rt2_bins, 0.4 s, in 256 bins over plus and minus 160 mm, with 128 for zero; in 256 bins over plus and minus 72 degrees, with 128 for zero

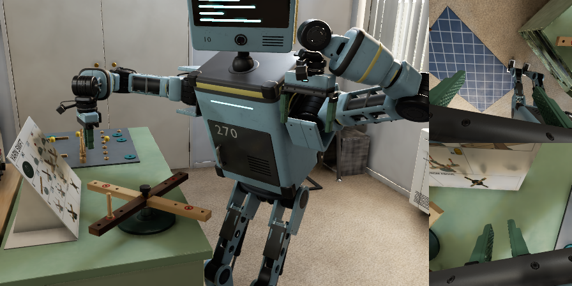R 412 -428 163, 1 0 -100, -34 -94 -1, 24. L 320 351 368, 0 -1 -100, 0 -100 1, 110. Base. Camera 1241 805 643, -74 -59 -31, -63 78 1

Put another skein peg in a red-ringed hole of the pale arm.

0 91 61 122 128 127 130 199 128 128 128 128 128 128 0 128 128 128
